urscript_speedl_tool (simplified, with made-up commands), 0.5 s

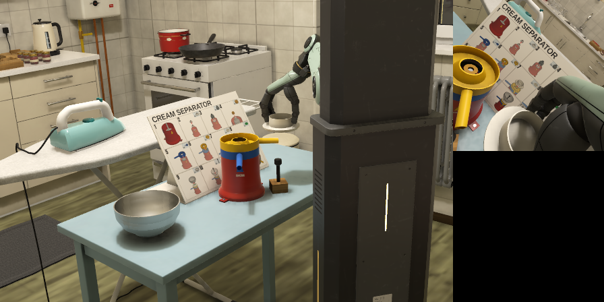R 156 505 1821, 1 100 0, -89 1 46, 73, tips 20 10 149, 27 103 149, 5 102 149, -17 96 145. Base. Camera 723, -2 32 95, 100 5 0

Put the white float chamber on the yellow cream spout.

speedl(in_tool([0.178, 0.094, -0.069, 0.00, 0.01, 0.27]), a=5)
rq_move(125)
set_thumb([0.000, 0.000, 0.000])
set_index([0.000, 0.000, 0.000])
set_middle([0.000, 0.000, 0.000])
set_ring([0.000, 0.000, 0.000])
set_base([0.000, 0.000, 0.000])
